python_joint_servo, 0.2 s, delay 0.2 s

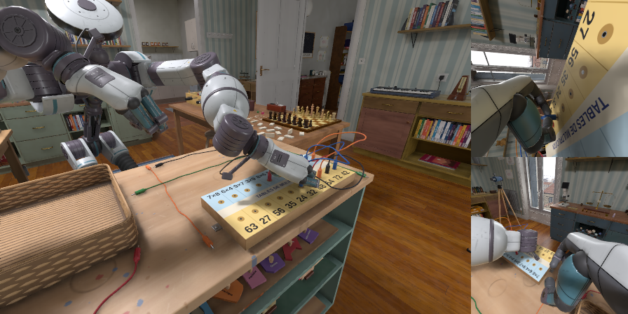R joints 137 64 -91 113 83 -53 64, 764 -192 228, 0 48 -88, 100 0 0, 11, tips 24 36 133, 26 81 135, 9 54 93. L joints 131 4 -118 55 45 -74 44, 1042 76 55, 15 76 -64, -99 14 -7, 0, tips 23 -43 133, 27 -69 136, 9 -56 78. Torso joints 282. Camera 1193 -467 372, -53 74 -41, 82 58 -2
right.servo_j([2.396, 1.115, -1.583, 1.968, 1.453, -0.933, 1.109])
right.gripper.move(0.011)
right.move_thumb(0.024, 0.036, 0.133)
right.move_index(0.026, 0.081, 0.135)
right.move_middle(0.009, 0.054, 0.093)
left.servo_j([2.292, 0.077, -2.062, 0.962, 0.793, -1.294, 0.761])
left.gripper.move(0.000)
left.move_thumb(0.023, -0.043, 0.133)
left.move_index(0.027, -0.069, 0.136)
left.move_middle(0.009, -0.056, 0.078)
torso.move(0.282)

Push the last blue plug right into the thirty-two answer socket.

right.servo_j([2.396, 1.114, -1.583, 1.966, 1.454, -0.933, 1.108])
right.gripper.move(0.012)
left.servo_j([2.290, 0.078, -2.063, 0.962, 0.794, -1.293, 0.758])
left.move_thumb(0.025, -0.053, 0.128)
left.move_index(0.029, -0.059, 0.131)
